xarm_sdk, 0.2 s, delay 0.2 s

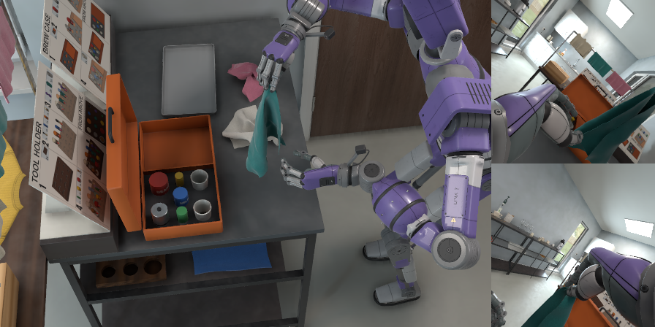R 507 22 1213, 37 45 -82, 52 63 58, 0, tips 13 40 125, 22 49 125, 4 50 126, -12 47 122. L 461 106 1007, 57 -80 -17, -82 -58 0, 30, tips 15 -25 124, 21 -69 125, 4 -70 125, -12 -70 122. Base. Camera 688 1182 2507, -6 -58 -81, -99 12 -2
right.set_servo_cartesian([507.1, 22.3, 1212.7, 144.7, 0.1, 140.6])
right.set_gripper_position(0)
right.move_thumb(13.3, 39.8, 124.7)
right.move_index(22.1, 49.0, 125.2)
right.move_middle(4.3, 50.1, 125.8)
right.move_ring(-12.4, 47.1, 121.9)
left.set_servo_cartesian([460.8, 106.2, 1006.6, -179.8, -80.2, -55.0])
left.set_gripper_position(265)
left.move_thumb(15.2, -24.5, 124.2)
left.move_index(21.2, -69.3, 125.5)
left.move_middle(3.8, -69.7, 125.2)
left.move_ring(-12.1, -69.9, 121.8)
base.move(0.0, 0.0, 0.0)

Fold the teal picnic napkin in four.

right.set_servo_cartesian([507.2, 22.3, 1212.5, 144.7, 0.1, 140.6])
right.move_thumb(18.5, 71.1, 109.7)
right.move_index(18.9, 31.0, 115.9)
right.move_middle(5.0, 40.5, 121.1)
right.move_ring(-12.4, 47.3, 121.9)
left.set_servo_cartesian([470.9, 92.4, 1003.6, -179.9, -80.1, -54.9])
left.move_thumb(15.3, -23.8, 124.8)
left.move_index(21.1, -69.7, 125.2)
